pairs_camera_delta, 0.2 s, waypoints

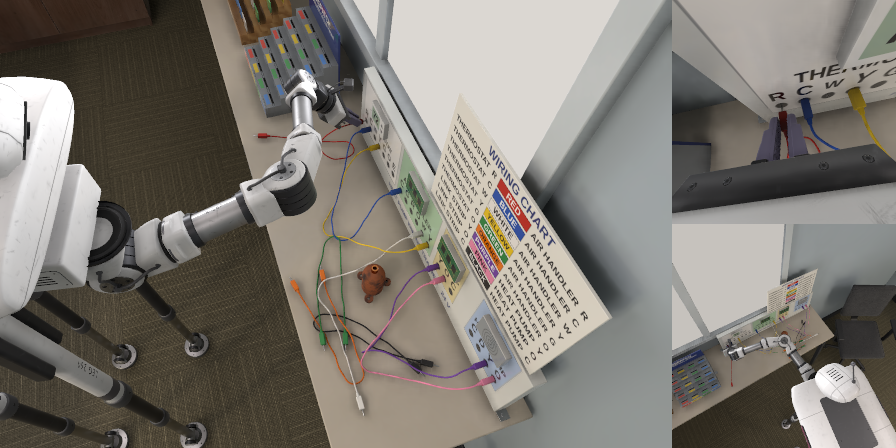R 55 -296 1324, 65 21 74, 31 81 -50, 11. Base. Camera 1850, 0 -53 -85

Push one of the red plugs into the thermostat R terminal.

position x=+12 y=-3 z=+3 rotation rx=+0.0 ry=+0.2 rz=-0.1 grip=-11 | base forward=+0 left=+0 turn_left=+0.0
